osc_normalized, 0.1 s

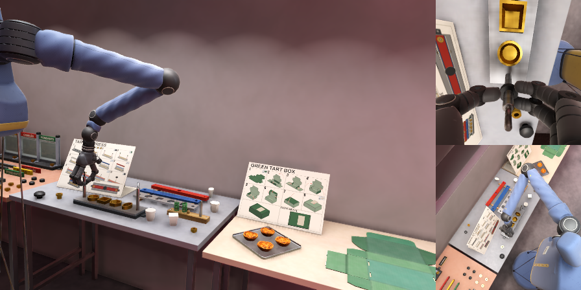R 487 -196 897, 1 12 -99, -99 16 1, 21, tips 0 -24 158, 15 19 160, -15 19 160. Base. Camera -899 -1172 1419, 96 20 -17, 22 -97 7

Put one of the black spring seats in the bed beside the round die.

[-0.001, 0.002, -0.048, 0.103, -0.017, 0.002, 0.92, 0.000, 0.000, 0.000, 0.000, 0.000, 0.000, 0.000, 0.000, 0.000, 0.000, 0.000, 0.000]
